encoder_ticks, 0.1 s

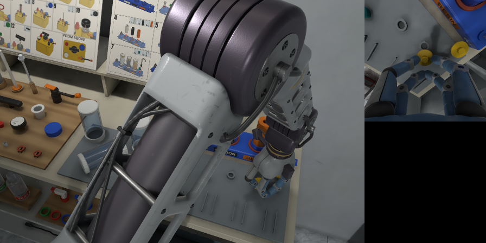R joints 25 38 105 0 36 20, 787 -234 47, 0 0 -100, 70 -72 0, 21, tips 18 -18 146, 18 19 146, -18 4 146, -18 -6 146. Torso joints 391. Camera 287 -162 748, 66 21 -72, 32 -95 2
2336,2486,3246,2052,2459,2278,21,18,-18,146,18,19,146,-18,4,146,-18,-6,146,391

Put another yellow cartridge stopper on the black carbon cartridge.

2315,2447,3222,2052,2522,2311,6,18,1,138,18,-8,134,-18,-21,130,-18,19,131,392
